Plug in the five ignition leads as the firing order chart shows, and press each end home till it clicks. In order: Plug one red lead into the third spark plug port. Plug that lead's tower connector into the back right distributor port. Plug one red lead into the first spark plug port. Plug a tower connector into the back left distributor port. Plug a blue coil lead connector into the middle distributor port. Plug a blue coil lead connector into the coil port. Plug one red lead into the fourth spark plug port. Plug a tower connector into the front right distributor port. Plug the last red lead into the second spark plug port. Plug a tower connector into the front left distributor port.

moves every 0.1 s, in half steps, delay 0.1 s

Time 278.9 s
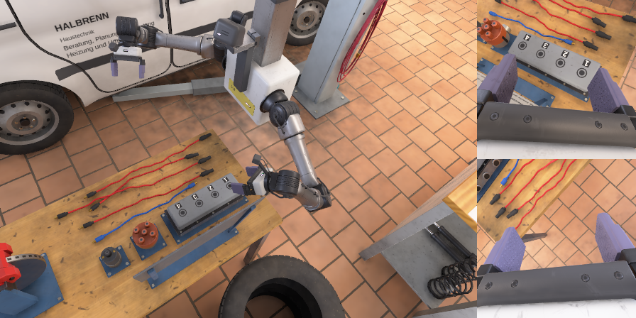C558 R415730481500575433400505504094e417751571 L528742379423555533553527580094e611780383

hold
R500496500 L500496500
R500488500e500488500 L500488500e500488500
R500474500e500474500 L500474500e500474500
R500462500e500462500 L500462500e500462500
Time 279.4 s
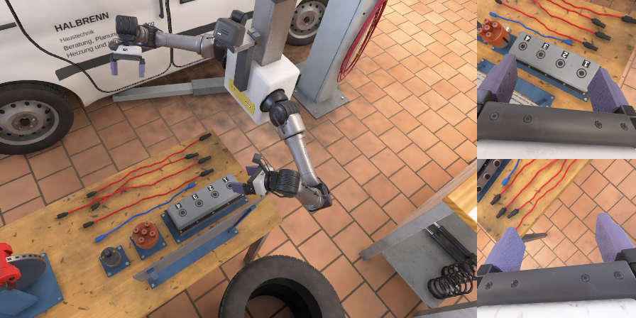C558 R415728481500575433400505504094e417750571 L528740379423555533553527580094e611779383

R500452500e499456498 L500452500e501452497
R500450500e499452496 L500450500e501448497
R500454500e499454498 L499454498e500454500
R500456500e500454500 L500454500e500456500
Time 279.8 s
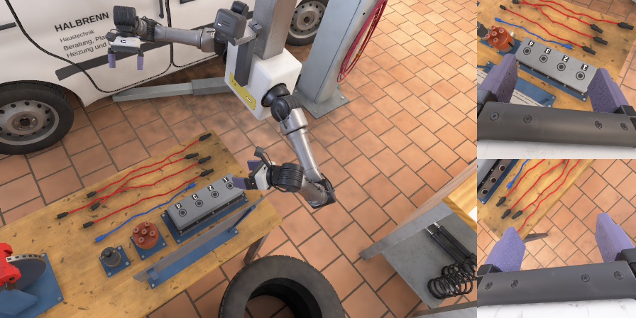C558 R415718481501575433400505504094e416741571 L528730379423555533553527580094e611770382

R500456500e500456500 L500456500e500456500
R500456500e500456500 L500456500e500456500
R500456500e500456500 L500456500e500456500
R500456500e500456500 L500456500e500458500
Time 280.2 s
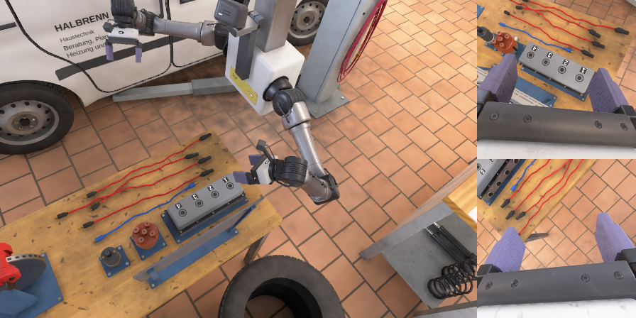C558 R415709481500575433400505504094e416732571 L528721379423555533553527580094e611760382

R500458500e500458500 L500458500e500458500
R500458500e500458500 L500460500e500460500
R500460500e500460500 L500462500e500462500
R500462500e500462500 L500462500e500464500
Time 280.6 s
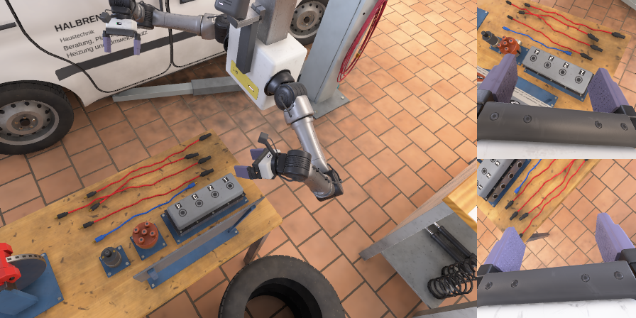C558 R415700481500575433400505504094e416723571 L528712379423555533553527580094e611751382

R500464500e500464500 L500464500e500464500
R500464500e500464500 L500464500e500464500
R500466500e500464500 L500464500e501464502
R500470500e500466504 L500470500e498470505
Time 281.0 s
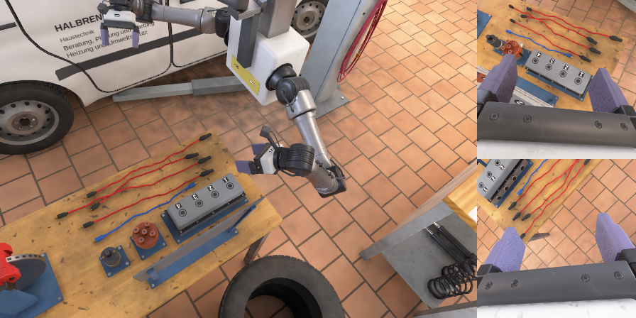C558 R415692481500575433400505504094e416715571 L528704379423555533553527580094e611744382

R500482500e501476508 L500482500
Re501490502
Re499502498 Le500500500
hold
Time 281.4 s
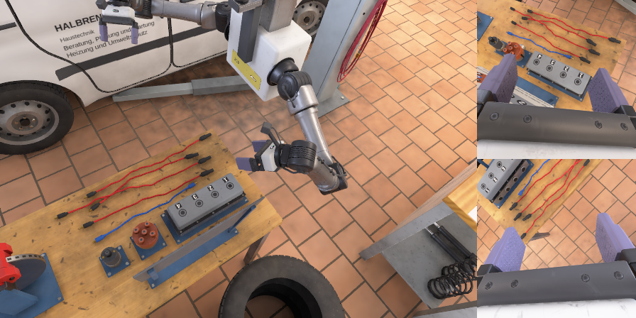C558 R415689481501575433400505504094e417710572 L528701379423555533553527580094e611740383

hold
hold
B500500502
B500500507
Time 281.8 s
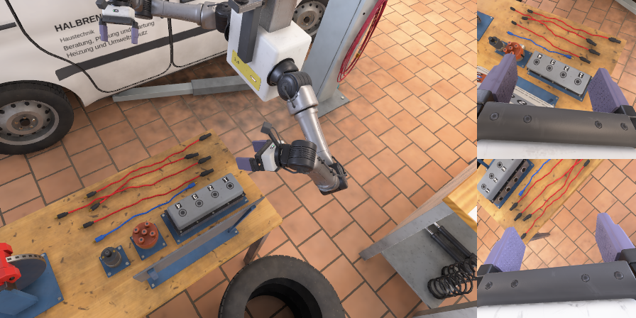C558 R415689481500575433400505504094e417710571 L528701379423555533553527580094e611739383

L500500500 B500500516
B500500526
B500500536
B500500544
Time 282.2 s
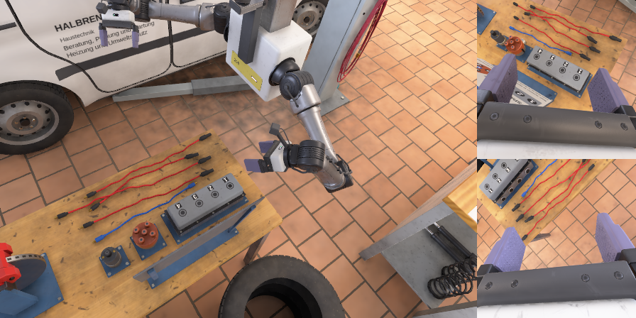C558 R418689473504575433400505499094e414710566 L536701378421555529549527583094e617740386

B500500552
B500500560
B500500567
B500500572
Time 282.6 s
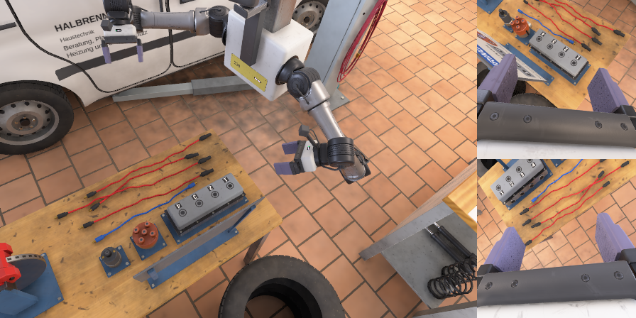C558 R426689453515575435402505483094e409710545 L558701377418555516535527590094e635740397

B500500576
B500500580
B500500583
B500500585
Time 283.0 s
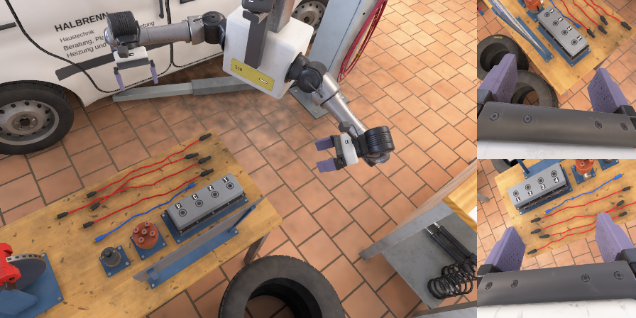C558 R444689426529575440408505461094e407710513 L589701382416555497514527595094e660740418

B500500585
B500500585
B500500583
B500500580
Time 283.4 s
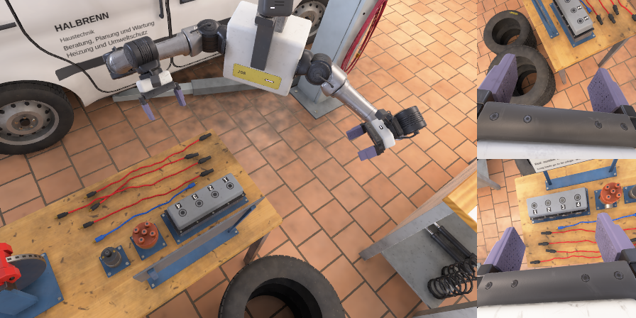C558 R470689403543575449420505440094e412710478 L621701396420555476490527596094e681740448

B500500576
B500500571
B500500566
B500500559
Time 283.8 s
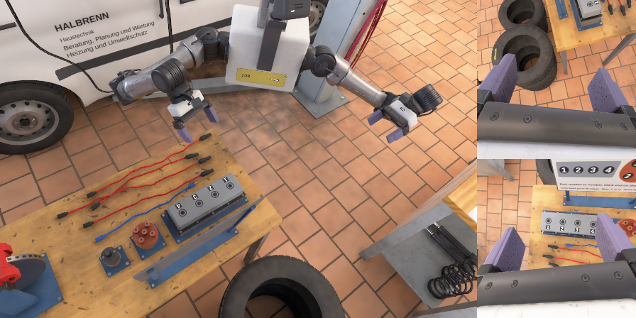C558 R497689388553575459435505424094e425710448 L646701414427555460470527591094e693740478

B500500552
B500500543
B500500535
B500500525
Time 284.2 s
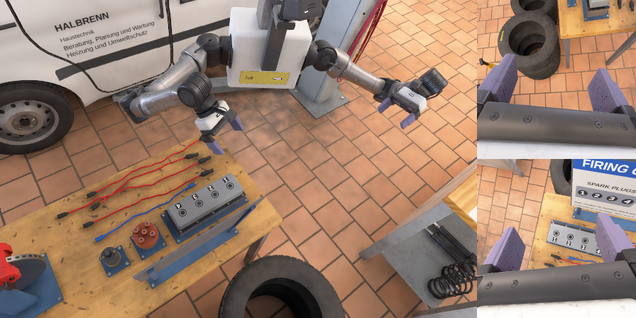C558 R516689382558575467446505416094e437710429 L660701428433555450457527586094e698740501

B500500516
hold
hold
hold
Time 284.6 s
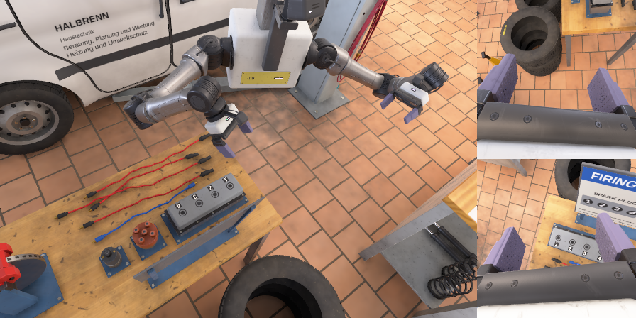C558 R521689380559575470450505414094e442710423 L663701433435555447454527584094e699740508

B500500501
R503500503501500497500
R508500505504498494500
R513500510508496488500
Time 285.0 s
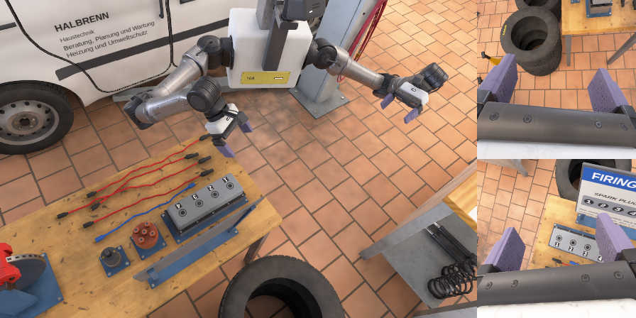C558 R522689381560574470450506414094e442710423 L664701433435555447454527584094e699739508

R517498515511496485500e500508500
R521498520514494480500e495510504
R524494523518494476500e495510504
R528490528523492470500e499514503
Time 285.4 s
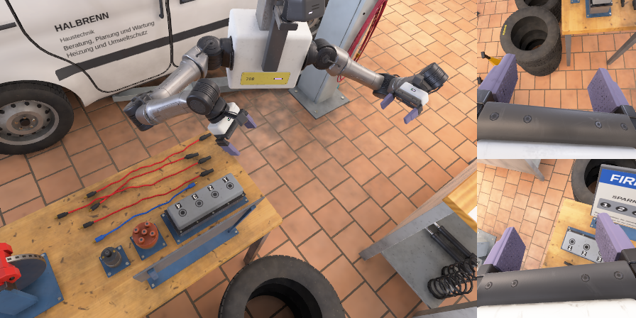C558 R526688384570568479455519413094e442713423 L664701433435555447454527584094e699740508

R529488531527492466500e499522503
R529482536530492462500e496528506
R526476539536490460500e498526505
R523468538543490455500e495530508
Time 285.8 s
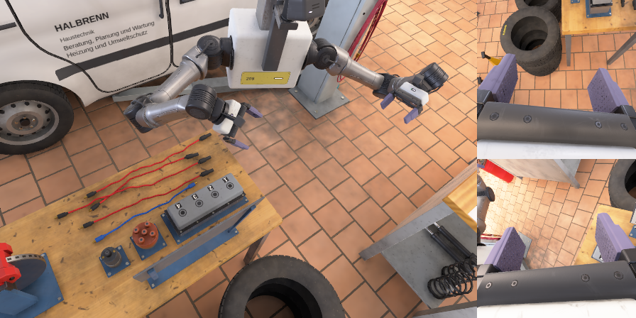C558 R532685391586552496468547418094e441716424 L664701433435555447454527584094e699739508

R516462537548490453500e495532508
R509454535554492451500e494534511
R503448529560490451500e495536510
R493440522566490449500e494536513
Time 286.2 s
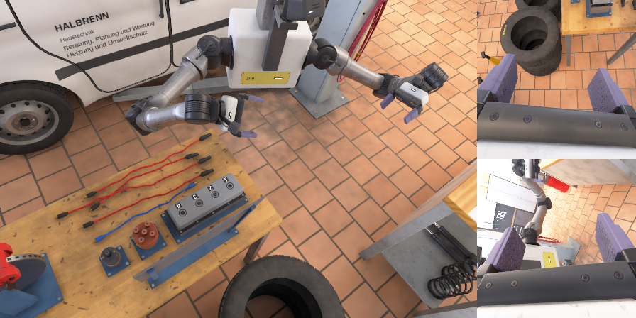C558 R535677399597518514494580440094e440723426 L664701433435555447454527584094e699740508

R483438511572490448500e493540516
R470438499579488448500e492542518
R460442485583486448500e494540517
R452448469588486451500e493542520
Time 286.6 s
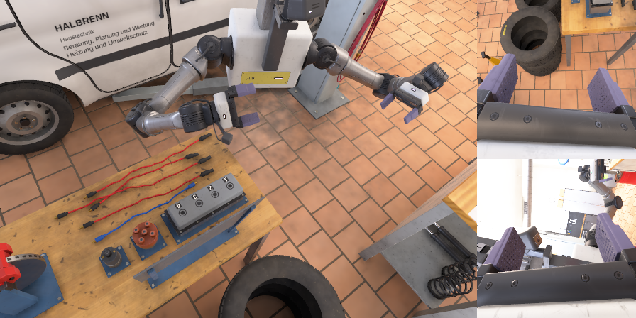C558 R530664400594472520530595490094e439730429 L664701433435555447454527584094e699739508

R446460455593484451500e493542522
R438474440597482452500e494542524
R436492430598480453500e492540524
R437512421600480455500e493540526
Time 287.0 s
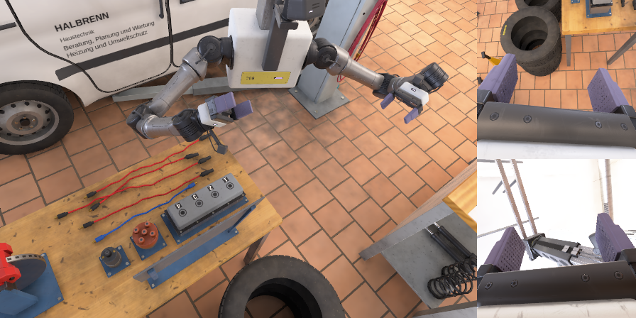C558 R518657390577436497556564553094e437738433 L664701433435555447454527584094e699739508

R441532415603478456500e495538526
R448554417604474458500
R456576420604472459500
R464592430603472462500
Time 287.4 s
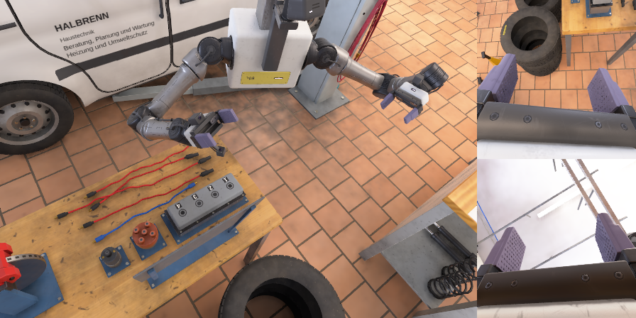C558 R507665373560432457552492585094e435746439 L664701433435555447454527584094e699739508

R475608441604472464500e491532531
R486618458601470467500e493532533
R498624477600468470500e493530533
R502632493599470472500e492528535
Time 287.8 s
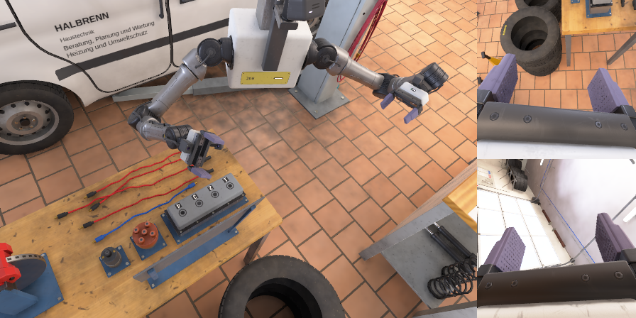C558 R502688362559462429525425561094e434752445 L664701433435555447454527584094e699739508

R494662500599478483500e487530544
R482688514598484494500e481528555
R476696533597486501500e478526560
R476684554593486502500e480522559
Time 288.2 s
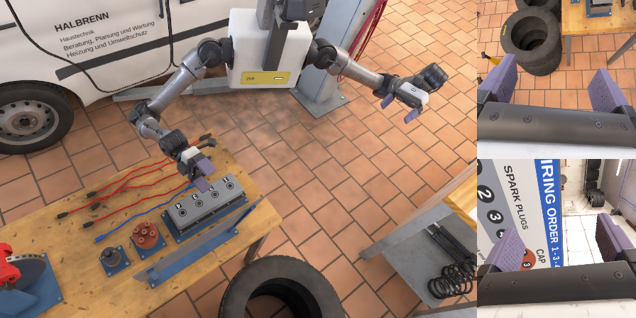C558 R500723363568509427510401498094e431759455 L664701433435555447454527584094e699740508

R478666571587484503500e481516557
R478644586582484502500e482512552
R477624595576484503500e483508550
R478604599572484502500e483506545
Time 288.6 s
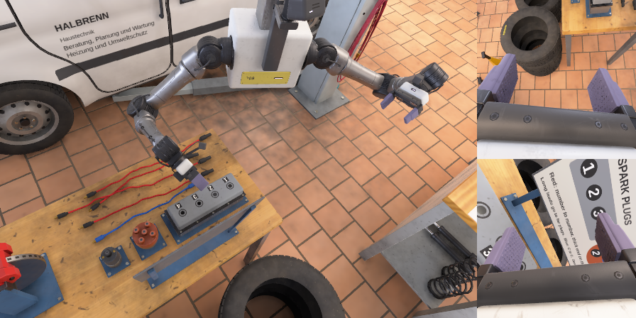C558 R495756379574548454515420441094e427763467 L664701433435555447454527584094e699739508

R479584596565484501500e486502542
R479566594558484501500e487500537
R478552588552484501500e488498535
R479542579546484502500e489498528
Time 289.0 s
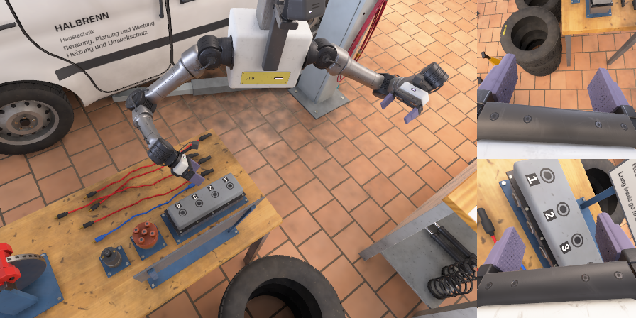C558 R491772399578562488523454414094e423764477 L664701433435555447454527584094e699739508

R482530569539486500500e490498525
R485522560532488500500e493498522
R485516551526490501500e494498517
R487510539522492500500e495498515
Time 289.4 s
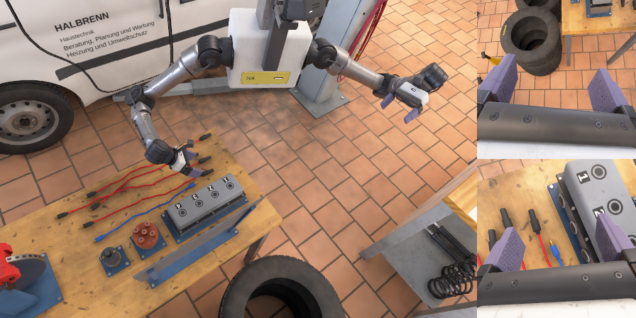C558 R487779414578562512532478408094e421763483 L664701433435555447454527584094e699739508

R491506527514494499500
R495504515508496499500
R498502507
hold
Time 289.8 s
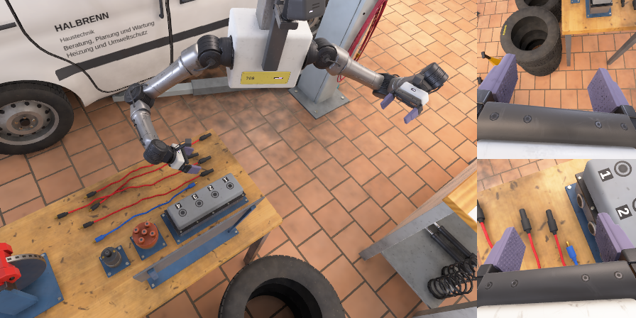C558 R485780419577560521535487407094e421763485 L664701433435555447454527584094e699739508

hold
R500500500500500500460
R500500500500500500460
R500500500500500500460
hold
R500500500500500500460
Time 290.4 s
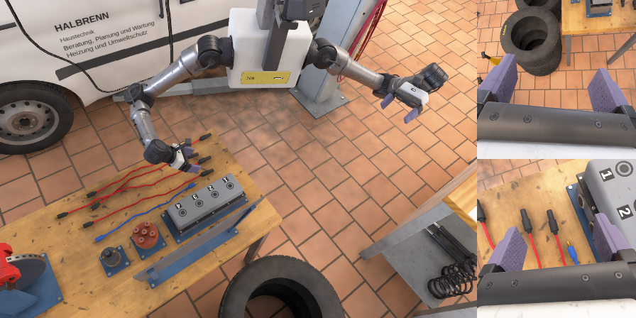C558 R485780419577560521535487407083e420763485 L664701433435555447454527584094e699739508

R500500500500500500460
R500500500500500500465
hold
hold
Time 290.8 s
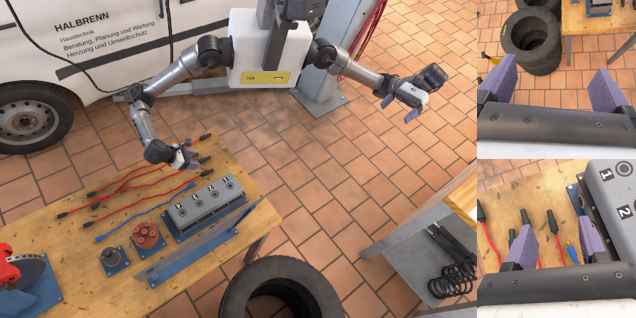C558 R485780419577560521535487407052e420763485 L664701433435555447454527584094e699739508

hold
hold
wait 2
R504512500503498501500
R510528505503496503500
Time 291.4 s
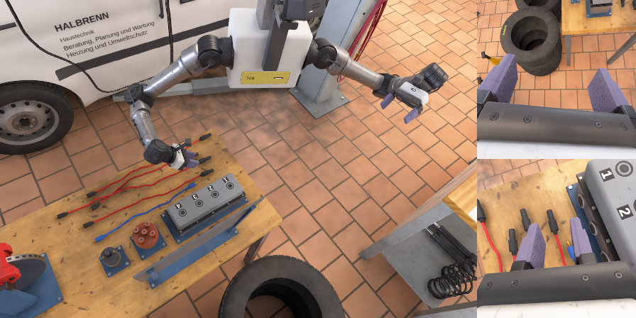C558 R485780419577560521535487407035e420763485 L664701433435555447454527584094e699739508

R518546508505494502500
R521560509506492504500
R524572512508490505500
R527580513508488505500
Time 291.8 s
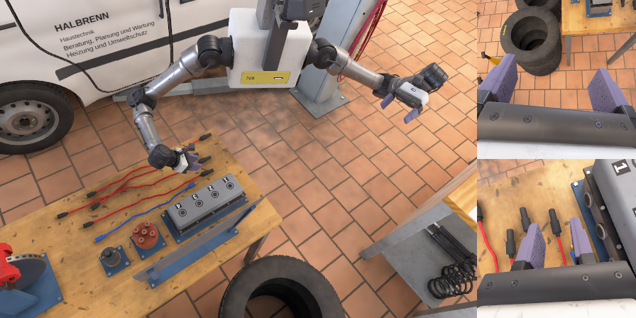C558 R488789421575561526539491409035e423766484 L664701433435555447454527584094e699739508

R527582513508488505500
R524580512507488506500
R519568510506490504500
R511554506503494503500
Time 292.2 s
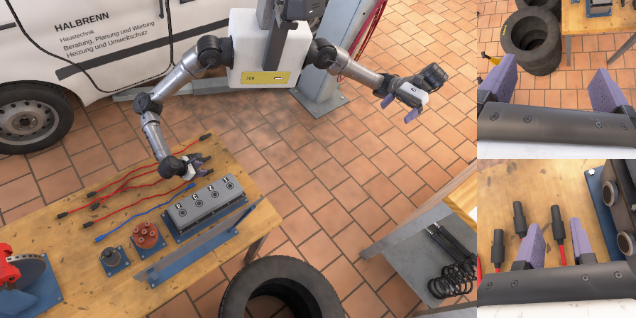C558 R494805423570562536547498412035e429772482 L664701433435555447454527584094e699739509

R506536504
R503524503
hold
R500504500
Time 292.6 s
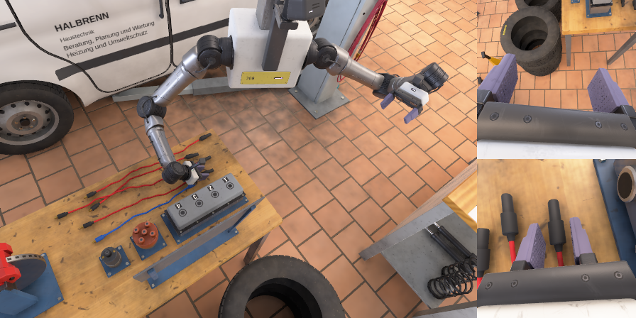C558 R496814424568562539550500413035e433775481 L664701433435555447454527584094e699739508

hold
hold
R500500500500500500465
hold
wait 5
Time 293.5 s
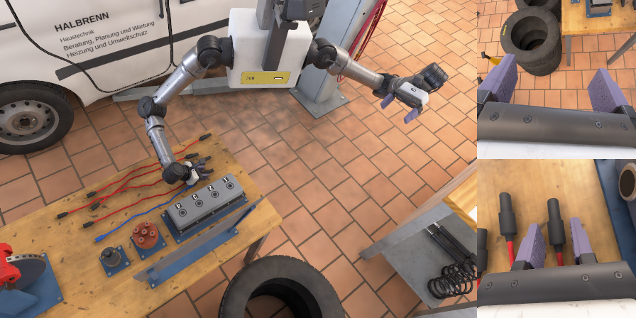C558 R496814424568562539550500413033e433775481 L664701433435555447454527584094e699739508

hold
hold
R500486500e500502500
R499466498e496496500
